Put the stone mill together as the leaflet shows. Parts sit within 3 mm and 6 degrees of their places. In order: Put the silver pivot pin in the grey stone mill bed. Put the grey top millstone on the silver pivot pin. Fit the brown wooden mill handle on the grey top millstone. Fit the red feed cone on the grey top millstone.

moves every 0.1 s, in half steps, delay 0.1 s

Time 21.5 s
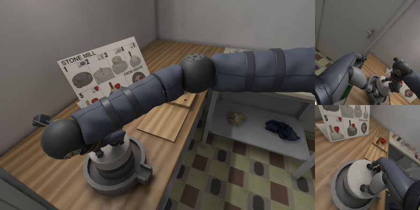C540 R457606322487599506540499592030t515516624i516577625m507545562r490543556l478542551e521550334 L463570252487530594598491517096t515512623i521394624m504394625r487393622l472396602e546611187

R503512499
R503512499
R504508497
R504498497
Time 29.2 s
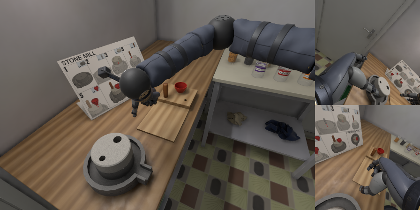C540 R483595366472595512537499593038t515510625i515583626m506544574r490540566l479539560e550539378 L463569252487530594598491517096t515512623i521394624m504394625r487393622l472396602e546611187

R553494590502498505500
R553494590502498505500e589494550
R553496590503498506500e590494544
R555500590503498506500
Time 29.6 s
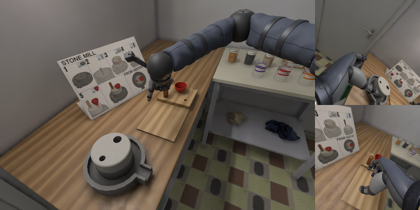C540 R495594386467594513535500594038t515510625i515583626m506544574r490540566l479539560e570538390 L463569252487530594598491517096t515512623i521394624m504394625r487393622l472396602e546610187

R555504590503496506500
R553508590503496506500
R552512587502498505500
R551512581502498505500
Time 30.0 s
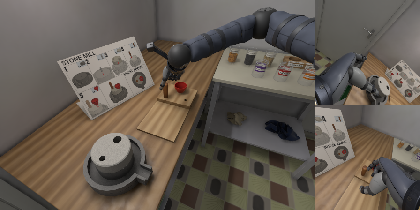C540 R507597406463592513533500594038t515510625i515583626m506544574r490540566l479539560e590539395 L463569252487530594598491517096t515512623i521394624m504394625r487393622l472396602e546611187

R538518563502498505500
R522524538
R509522517502500501500
R502512505
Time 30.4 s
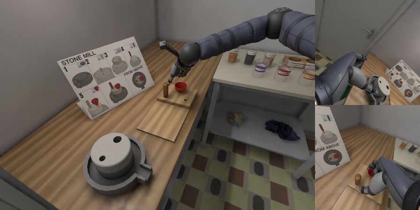C540 R511601413461591513532500595038t515510625i515583626m506544574r490540566l479539560e599540396 L463569252487530594598491517096t515512623i521394624m504394625r487393622l472396602e546611187

hold
R501500498
R501500498
hold
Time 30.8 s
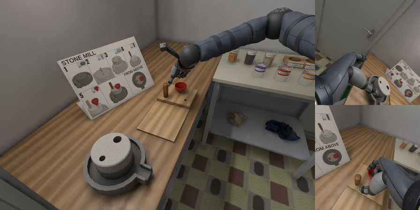C540 R511601413461591514532500595038t515510625i515583626m506544574r490540566l479539560e599540396 L463569252487530594598491517096t515512623i521394624m504394625r487393622l472396602e546611187

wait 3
R500500500
R498502499
hold
R500500500
hold
R499502502t500504500i500495500
R491516504
